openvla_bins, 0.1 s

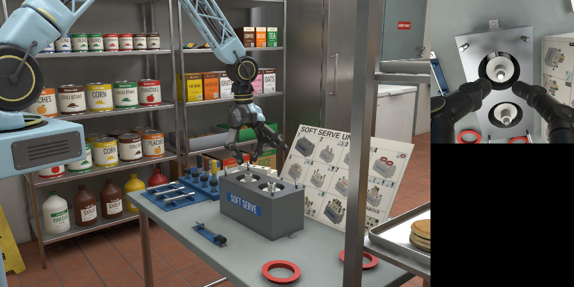R 104 42 1221, 9 96 25, 91 -18 38, 27, tips 0 -27 176, 30 124 158, 0 24 178, -30 124 157. Base. Camera 527, -3 -97 -23

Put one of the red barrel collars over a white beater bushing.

128 128 128 128 128 128 54 128 124 129 128 126 130 128 132 130 128 127 129 128 128 128
